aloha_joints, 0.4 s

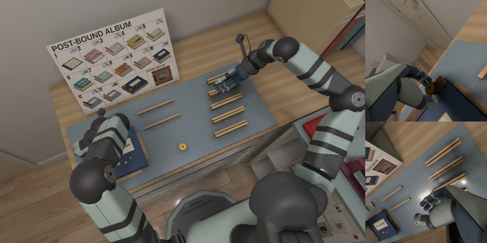R joints 122 52 76 90 69 -44 45, 507 -173 188, -1 96 -28, 16 -28 -95, 17, tips 13 24 104, 17 54 105, 3 54 105, -11 55 102. L joints 136 10 19 97 66 -22 54, 505 328 62, 0 0 -100, -9 -100 0, 29, tips 13 -18 105, 20 -60 105, 5 -60 106, -8 -34 55. Torso joints 638. Base. Camera 154 119 952, 33 -15 -93, -40 -92 1
[2.372, 0.179, 0.339, 1.697, 1.143, -0.384, 0.949, 0.36, 0.013, -0.018, 0.105, 0.020, -0.060, 0.105, 0.005, -0.060, 0.106, -0.008, -0.034, 0.055, 2.131, 0.908, 1.327, 1.564, 1.203, -0.761, 0.785, 0.22, 0.013, 0.024, 0.104, 0.017, 0.054, 0.105, 0.003, 0.054, 0.105, -0.011, 0.055, 0.102, 0.638, 0.000, 0.000, 0.000]

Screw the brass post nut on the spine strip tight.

[2.372, 0.179, 0.337, 1.696, 1.140, -0.383, 0.944, 0.29, 0.013, -0.022, 0.105, 0.020, -0.056, 0.105, 0.005, -0.056, 0.106, -0.008, -0.034, 0.054, 2.130, 0.907, 1.326, 1.562, 1.203, -0.762, 0.784, 0.22, 0.013, 0.024, 0.104, 0.018, 0.055, 0.105, 0.003, 0.054, 0.105, -0.011, 0.055, 0.102, 0.638, 0.000, 0.000, 0.000]
